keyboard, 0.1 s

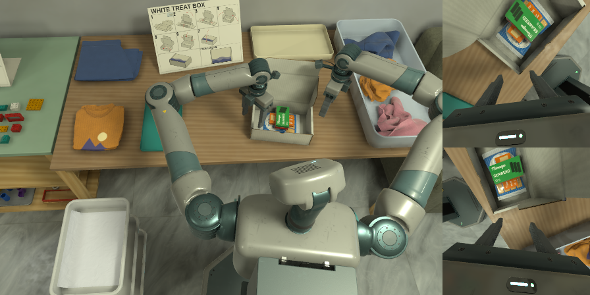R 430 1049 852, 0 100 0, 53 0 85, 76. L 139 1087 820, 1 100 0, 69 -1 -73, 76. Base. Camera 1981, 1 85 53, 100 -1 0

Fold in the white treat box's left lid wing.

R> a4 f4 s10 e4 L> a12 r2 w3 e4
